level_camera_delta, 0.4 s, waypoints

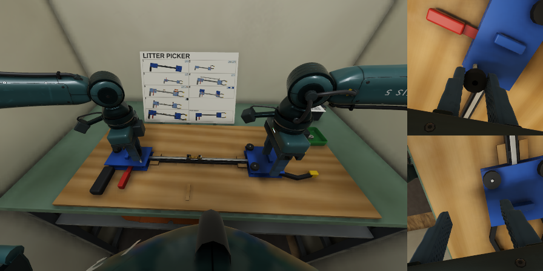R 177 322 246, 0 100 0, 2 0 100, 60. L -206 355 303, 0 100 0, -15 0 99, 26. Base. Head 2 43. Camera 441, 0 68 73, 100 0 0

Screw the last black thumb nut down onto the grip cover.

R500500500 L500518500500500500474 B500500500
